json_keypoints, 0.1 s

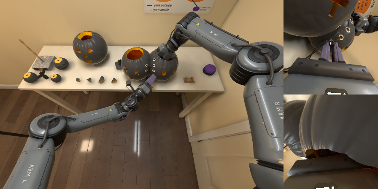R 669 -213 112, 2 54 -84, -26 -81 -53, 4. L 593 -175 87, 66 -75 1, -41 -34 85, 13. Base. Camera 222 -15 631, 45 -11 -89, -24 -97 0
{"right": {"points": [667.2, -278.2, 213.0, 672.5, -203.3, 118.7, 666.3, -222.6, 106.0]}, "left": {"points": [514.0, -84.3, 85.7, 586.0, -180.5, 101.4, 599.5, -169.2, 73.1]}, "base": [0.0, 0.0, 0.000]}

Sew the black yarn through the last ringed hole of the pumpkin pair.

{"right": {"points": [667.3, -278.3, 212.9, 672.1, -204.8, 117.6, 666.9, -221.2, 106.9]}, "left": {"points": [514.0, -84.3, 85.7, 588.7, -178.2, 95.9, 596.9, -171.4, 78.7]}, "base": [0.0, 0.1, 0.000]}
